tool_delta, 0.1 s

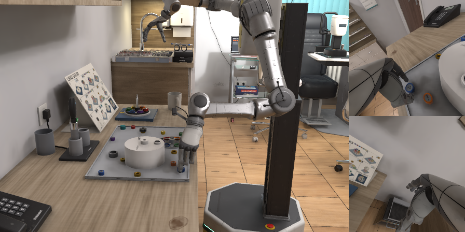R -118 195 2149, 0 100 0, -96 0 27, 104, tips 9 -10 133, 25 112 135, 7 113 135, -11 113 131. L 29 544 1147, -16 99 2, 14 0 99, 21, tips 14 -25 134, 17 -77 135, 7 -47 80, -11 -43 71. Base. Camera 574, 0 30 95, 100 -1 0

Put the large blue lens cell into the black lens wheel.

R500500500 L499500504500500500496t501497500i500504500m500500500r500500500
